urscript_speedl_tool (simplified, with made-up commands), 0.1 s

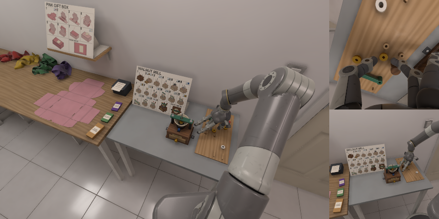R 334 847 603, -4 100 -1, -99 -4 -13, 36, tips 0 -30 176, 30 122 159, 0 29 178, -30 125 157. Base. Camera 900, 0 74 67, 100 0 0

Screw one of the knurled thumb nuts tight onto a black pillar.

speedl(in_tool([0.003, -0.003, 0.001, -0.03, 0.02, -0.09]), a=5)
rq_move(195)
set_thumb([0.000, 0.000, 0.000])
set_index([0.000, 0.000, 0.000])
set_middle([0.000, 0.000, 0.000])
set_ring([0.000, 0.000, 0.000])
set_base([0.000, 0.000, 0.00])
